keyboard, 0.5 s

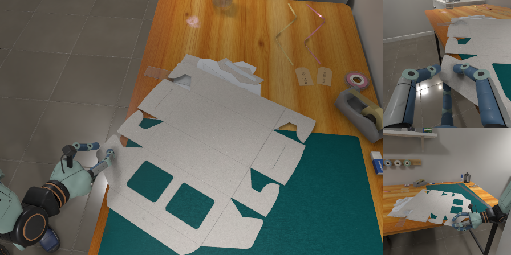R -227 710 421, 39 39 84, 68 49 -54, 29, tips 0 -23 147, 20 11 147, -20 12 146. Camera 720, 0 82 58, 100 0 0

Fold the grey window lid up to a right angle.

> d7 r1 w21 e2
